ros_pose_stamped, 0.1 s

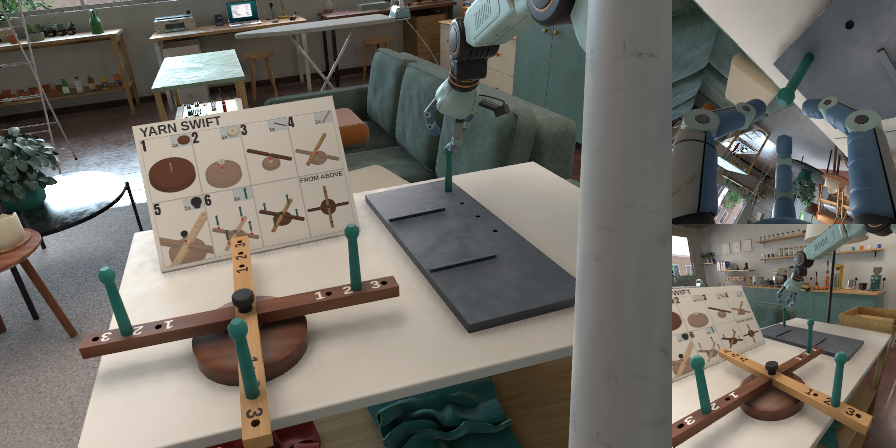R 774 -86 164, 50 -5 -87, -23 95 -19, 42, tips 0 -29 146, 25 15 146, -25 15 146. Base. Camera -224 371 531, 87 -16 -47, -23 -97 -9
pose: {position: {x: 0.7735, y: -0.0865, z: 0.1642}, orientation: {x: -0.136, y: 0.956, z: -0.064, w: 0.251}}
gripper: {position: 0.0415}
thumb: {thumb_x: 0.0000, thumb_y: -0.0286, thumb_z: 0.1462}
index: {index_x: 0.0249, index_y: 0.0145, index_z: 0.1462}
middle: {middle_x: -0.0249, middle_y: 0.0146, middle_z: 0.1464}
base: {forward: 0.0000, left: 0.0000, turn_left: 0.000}

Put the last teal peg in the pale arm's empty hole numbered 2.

pose: {position: {x: 0.7754, y: -0.0891, z: 0.1536}, orientation: {x: -0.136, y: 0.956, z: -0.064, w: 0.252}}
gripper: {position: 0.0412}
thumb: {thumb_x: 0.0000, thumb_y: -0.0287, thumb_z: 0.1462}
index: {index_x: 0.0250, index_y: 0.0146, index_z: 0.1462}
middle: {middle_x: -0.0249, middle_y: 0.0146, middle_z: 0.1463}
